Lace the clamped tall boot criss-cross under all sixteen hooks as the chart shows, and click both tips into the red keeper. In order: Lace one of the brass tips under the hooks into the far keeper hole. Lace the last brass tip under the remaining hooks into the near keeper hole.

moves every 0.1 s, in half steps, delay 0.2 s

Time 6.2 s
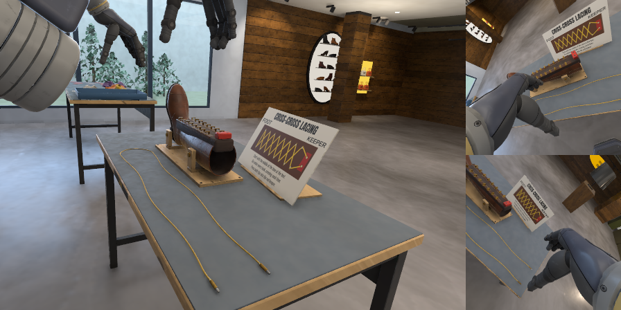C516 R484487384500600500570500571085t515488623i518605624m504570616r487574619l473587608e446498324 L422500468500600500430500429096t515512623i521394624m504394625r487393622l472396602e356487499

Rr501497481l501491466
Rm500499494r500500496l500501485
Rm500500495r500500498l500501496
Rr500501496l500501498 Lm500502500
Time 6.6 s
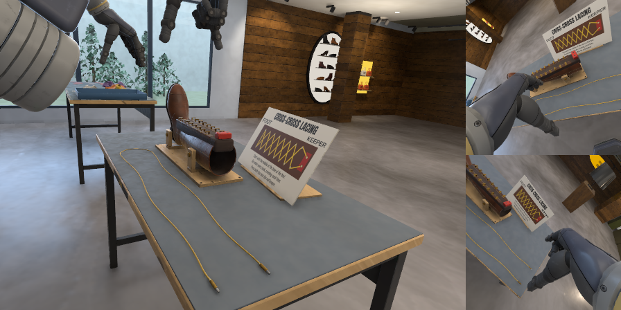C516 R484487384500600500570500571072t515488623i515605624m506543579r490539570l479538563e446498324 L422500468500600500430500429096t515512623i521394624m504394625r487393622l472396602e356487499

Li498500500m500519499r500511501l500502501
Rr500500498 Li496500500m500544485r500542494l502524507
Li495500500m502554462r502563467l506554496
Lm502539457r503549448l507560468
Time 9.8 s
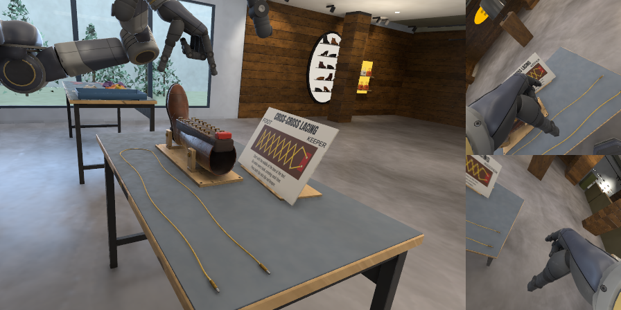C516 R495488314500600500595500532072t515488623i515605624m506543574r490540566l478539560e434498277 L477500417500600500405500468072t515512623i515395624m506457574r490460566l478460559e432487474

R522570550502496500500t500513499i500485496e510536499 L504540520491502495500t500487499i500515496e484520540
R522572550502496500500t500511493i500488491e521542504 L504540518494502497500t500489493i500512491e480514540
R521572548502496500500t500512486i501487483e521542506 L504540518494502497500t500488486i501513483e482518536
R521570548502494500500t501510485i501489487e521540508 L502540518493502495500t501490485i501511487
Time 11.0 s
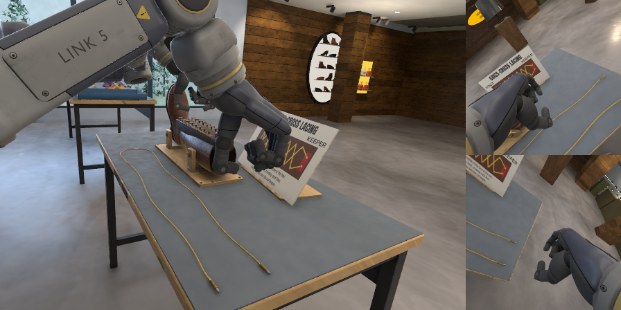C516 R510535345498600504591501542013t517527607i517566607m506543574r490540566l478539560e442521281 L481527428509599486404505473016t516475606i517432606m506457573r490459565l479460559e421504495

R521570548500496500500t501506499i501495499m500501500r500500499l500500499e519530524 L504540520493504495500i500499501e480550520
R520570550502496500500t500501501i500500501m500501500r500500501l500499500e519530524 L502540518495504494500
R522570550502496500500e519536528 L502542518496502496500
R521568548502496498500t500498501m500500501r500500501l500500501e520536532 L504540518494502497500
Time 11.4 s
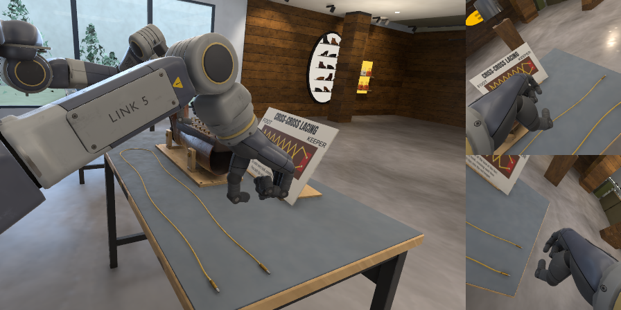C516 R515551356497600504589501545006t518531605i518561606m506544573r490540565l479539559e446529286 L483536431512597481403507475021t516478606i517428607m506457574r490460566l479460559e416514500

R521570548502494498500e517534530 L504538518493502495500
R521572544502494500500 L504538520493502495500
R519574542 L504540518493502495500
R514578533500498500500 L504540518494502497500
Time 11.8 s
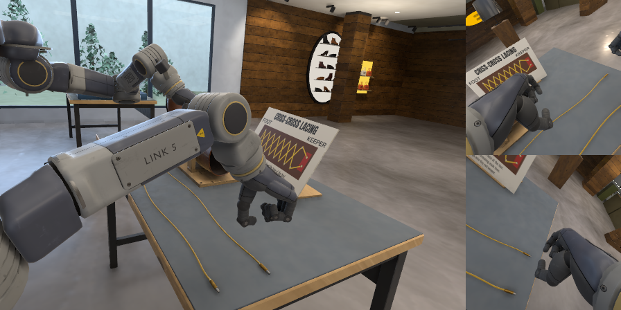C516 R520567367497600505587500549009t518530606i518564608m506544574r490540566l479539560e450536292 L484545435515596477403509476021t516478606i517428608m506457574r490460566l479460559e411523503

R508578521 L504538518494502497500
R503566510e491528511 L502532514496502496500
R498548504502500498500 L499522510498502496500
R498524500 L498510504
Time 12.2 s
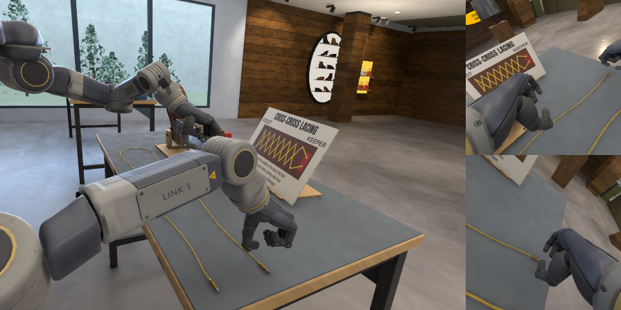C516 R523584373496600505587501550009t518530606i518564608m506544574r490540566l479539560e451544299 L486554439517594472403511477021t516478606i517428608m506457574r490460566l479460559e404532505

hold
hold
hold
hold
hold
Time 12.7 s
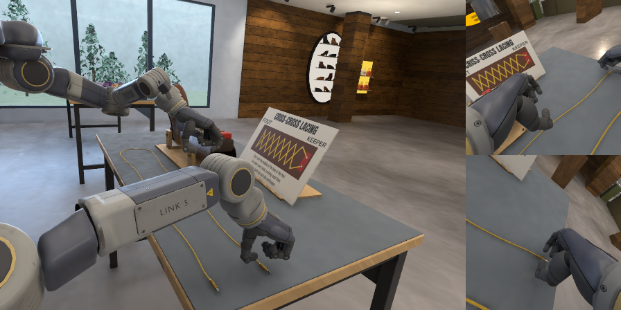C516 R523589373497600506587500550009t518530606i518564608m506544574r490540566l479539560e450547299 L486556439518594471403512478021t516478606i517428608m506457574r490460566l479460559e401535506

R496496498
L496498500
hold
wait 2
R500500502
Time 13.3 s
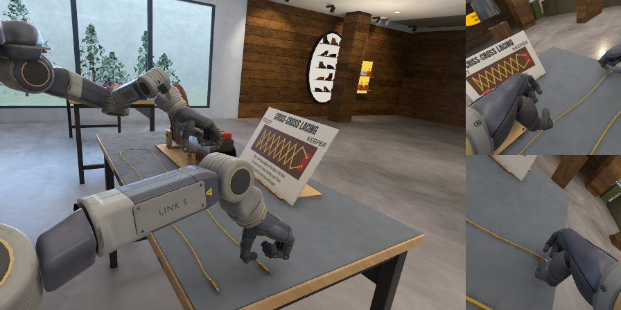C516 R523589373497600506587500550009t518530606i518564608m506544574r490540566l479539560e450547299 L486556439518594471403512478021t516478606i517428608m506457574r490460566l479460559e401535506

R500504502
R502506502500498500500
R502508502
R502508502500498500500
R502508502
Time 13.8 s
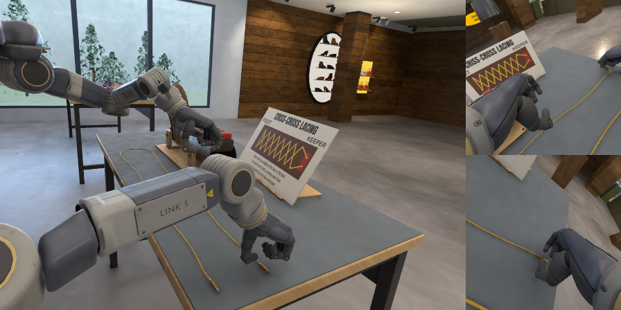C516 R524590373496600506586500551009t518530606i518564608m506544574r490540566l479539560e450548300 L486556439518594471403512478021t516478606i517428608m506457574r490460566l479460559e401535506

R502508504500498500500
R502508502
R500508500
R498508500
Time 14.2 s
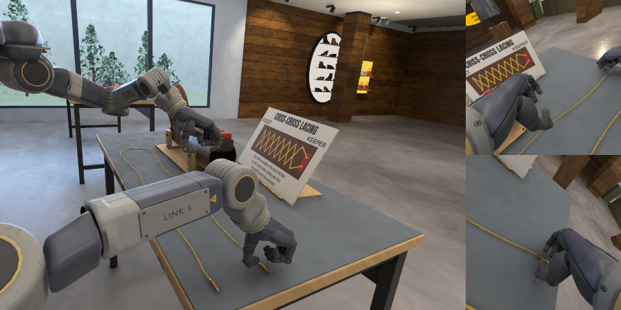C516 R525592374496600506586500552009t518530606i518564608m506544574r490540566l479539560e450548300 L486556439518594471403512478021t516478606i517428608m506457574r490460566l479460559e401535506

R498510500
R500510500
R500508500
R498508500
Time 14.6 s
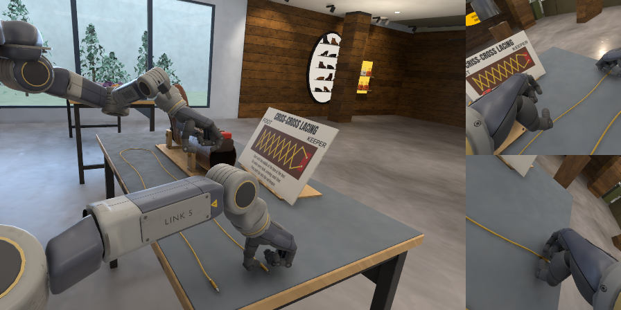C516 R525594374496600506585500552009t518530606i518564608m506544574r490540566l479539560e450549301 L486556439518594471403512478021t516478606i517428608m506457574r490460566l479460559e401535506

R496510500
R498498500
R498498500i500501500
hold
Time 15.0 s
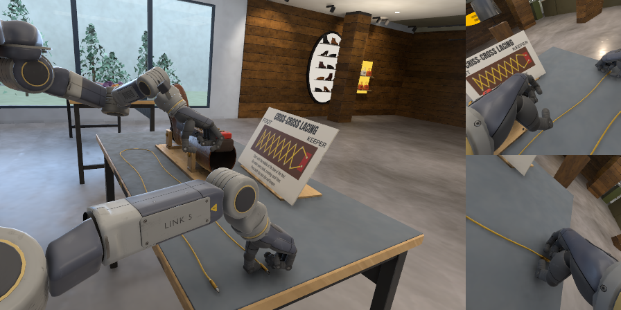C516 R525595374497600506586500552009t518530606i518564607m506544574r490540566l479539560e450550301 L486556439518594471403512478021t516478606i517428608m506457574r490460566l479460559e401535506

hold
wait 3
R496498500
R494500501
R496502500
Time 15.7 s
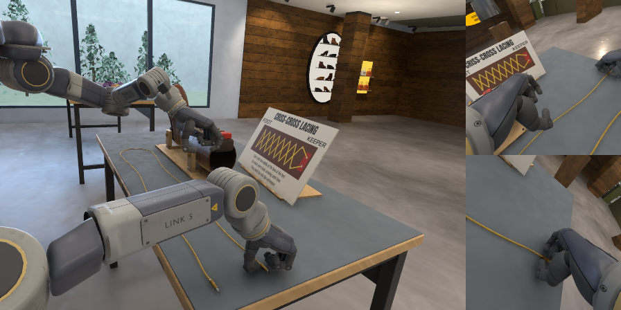C516 R525595374496600506586500552010t518530606i518565607m506544574r490540566l479539560e450550301 L486556439518594471403512478021t516478606i517428608m506457574r490460566l479460559e401535506

R498504500
Rt500504500i500496500
R498504500t500505500
Ri500496500
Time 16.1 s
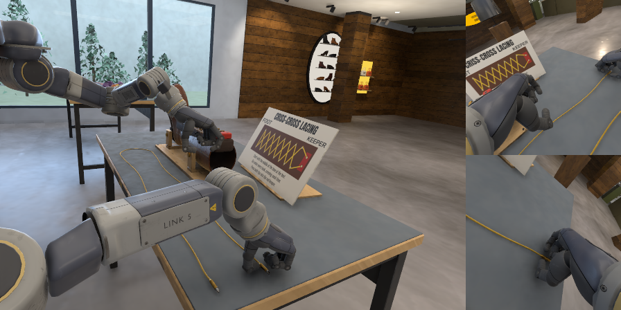C516 R525595374496600506586500552010t518530606i518565607m506544574r490540566l479539560e450550301 L486556439518594471403512478021t516478606i517428608m506457574r490460566l479460559e401535506

Ri500496501
Ri500496501
Rt500501501i501496501
Rt500502500i501495500
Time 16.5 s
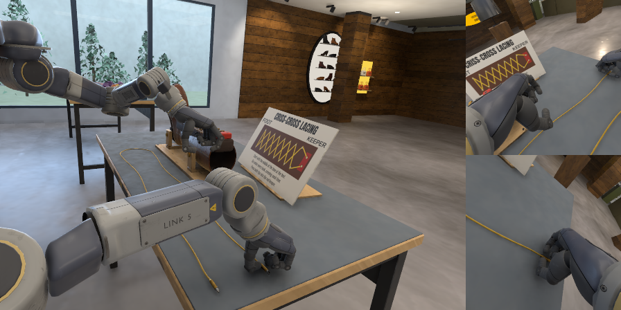C516 R525595374496600506586500552003t518534606i518560607m506544574r490540566l479539560e450550301 L486556440518594471403512478021t516478606i517428608m506457574r490460566l479460559e401535506

Rt500503500
Ri500496500
Rt500498500i499500500
R498502498t500501498i500497498m500500499r500500499l500500499
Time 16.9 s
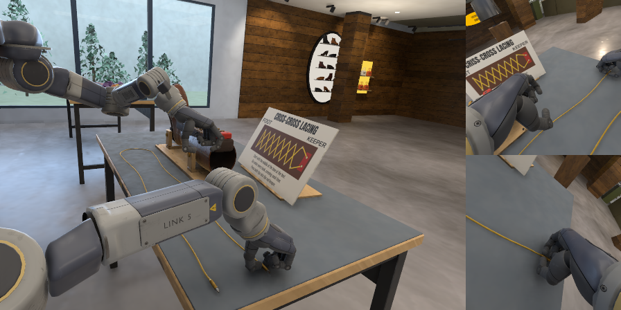C516 R525595374496600506586500552000t518537606i519555607m506544574r490540566l479539560e450550301 L486556440518594471403512478021t516478606i517428608m506457574r490460566l479460559e401535506

R498490498t501503499m500500498r500501498l500500498
R498470498i500497499m500500498
R496436500t500503499m500500498r500500498
R494412505500500498500t500504498i501496498m500500498r500500498l501501499e519460490
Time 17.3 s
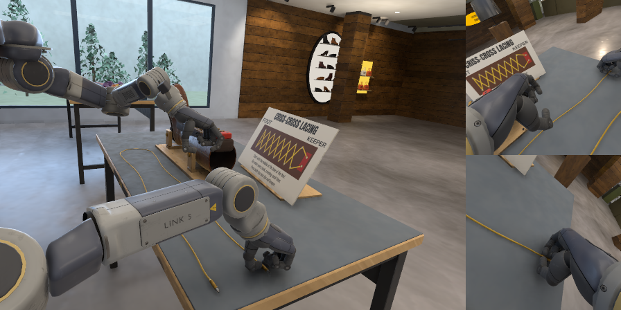C516 R525595374496600506585500552000t518536605i519554607m506544573r490540565l479539559e450550301 L486556440518594471403512478021t516478606i517428608m506457574r490460566l479460559e401535506

R493402509503500492500t500505498i501495498e515462486
R489402513506500485500i501494498l500500499e507472487
R486402518508500481500t500506497i501493497m500500499r500500499l500500499e503478488
R484402520508500481500t500507497i501493496e505478491
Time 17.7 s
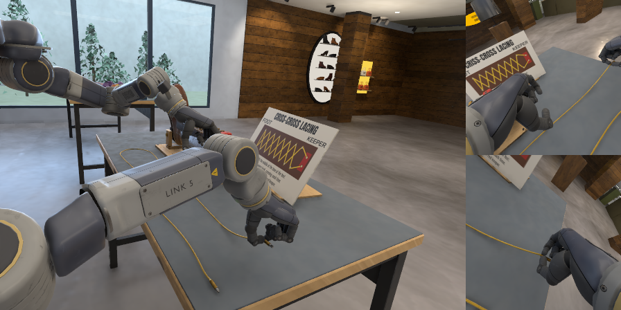C516 R524578375499600507585497552000t518537606i519554607m506544571r490541563l479540557e452543299 L486556439518594471403512478021t516478606i517428608m506457574r490460566l479460559e401535506

R484404520508500481500t501508496i502492495m500500499r500500499l500500499e507478493
R484406520508500481500e507478493
R484406520510500481500t501509495i501491494m500500499r500501499l500500499e510474497
R484404520510500481500
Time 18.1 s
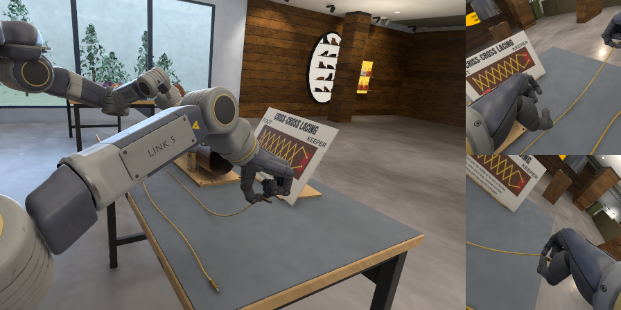C516 R522557379514598513584482551000t517538606i519554608m506544570r490541562l479540556e453538297 L486556439518594471403512478021t516478606i517428608m506457574r490460566l479460559e401535506

R484404520508500481500t501511495i499490494m500500499r499501499
R484406520508500479500
R486406520508500479500t502512493i499489493m500500499r500500499l500501499e517466504
R486408520508500481500e519462508
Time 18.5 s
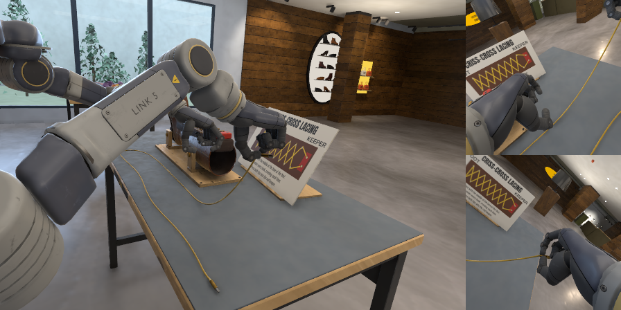C516 R519536384528594520580466549000t517538606i522553608m506544569r490541561l478540555e456533296 L486556439518594471403512478021t516478606i517428608m506457574r490460566l479460559e401535506

R486424516506500485500t503513492i502488491m500500499r500500499e515470506
R489448511505500489500e511480507
R494472505503502494500t503514492i503487491m500500499r500500499l501500499e507490505
Re502498502
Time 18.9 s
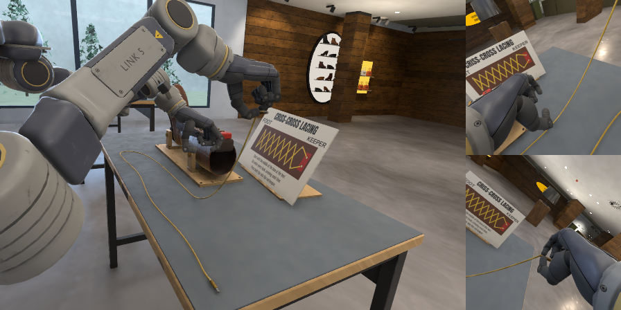C516 R517515388541588525574452546000t517538606i519553608m506544568r490541560l478541554e460524298 L486556440518594471403512478021t516478606i517428608m506457574r490460566l479460559e401535506

Rt502515491i503486490m500500499
Rt503516490
Ri504485489m500500499r500501499
hold
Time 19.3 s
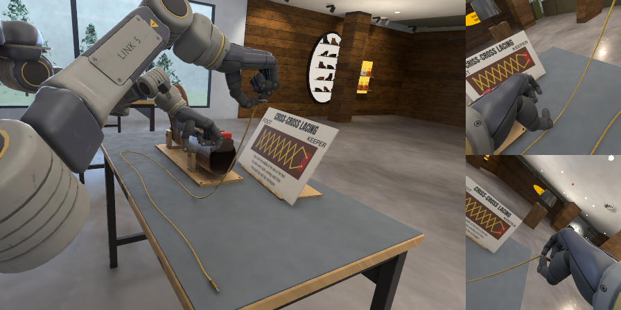C516 R517513389543587526574450545000t517538606i519553608m506544567r490541559l479541554e460524298 L486556440518594471403512478021t516478606i517428608m506457574r490460566l479460559e401535506

Rt503517489i504484488l500500499
R498500500
Rt503518488i504483487m500500499
hold
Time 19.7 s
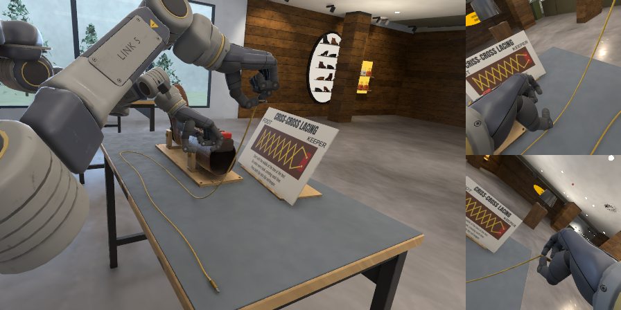C516 R517513388543587526574450545000t518538606i519553608m506544566r490542558l479541553e460524298 L486556440518594471403512478021t516478606i517428608m506457574r490460566l479460559e401535506

Rt503519487i504482486m500501499r499500499
hold
Rt503520486i504481485m500500499l500501499 L503514490
L513542472
Rt504521486i505480484m500500499r500501499 L520564458
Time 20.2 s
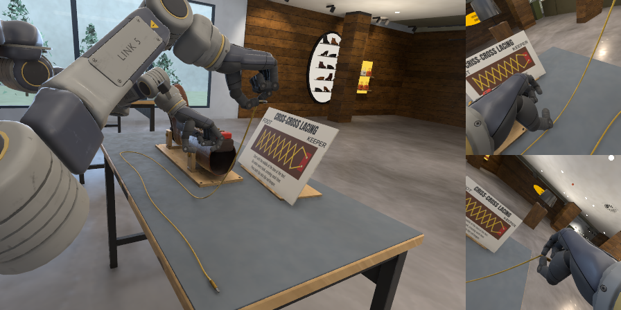C516 R517514389543587526574450545000t518538606i519553608m507545565r490542558l478541553e460524298 L486556439518594471403512478021t516478606i517428608m506457574r490460566l479460559e401535506

Rt504522485i505479483 L521568453e523534469
L518570458e519532470
L516572464e513536470
L513570470t501495500i500505500e507536471
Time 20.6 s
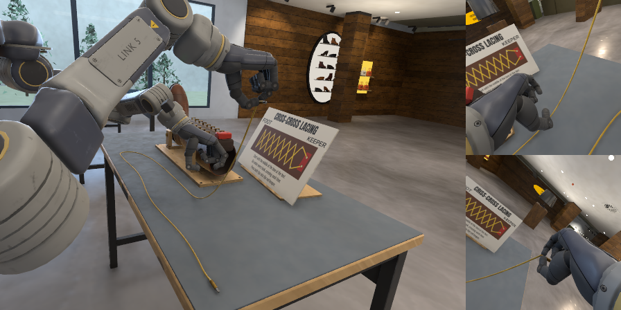C516 R517514388543587526574450545000t518538606i519553608m507545564r490543557l478542552e460524298 L490568432518594471403512478021t516478606i517428608m506457574r490460566l479460559e405541500

L512566477e503532475
L508550485i501505500e500524484
L501522494i500505500e499512492
L496504502t500499500i500505500e496504500
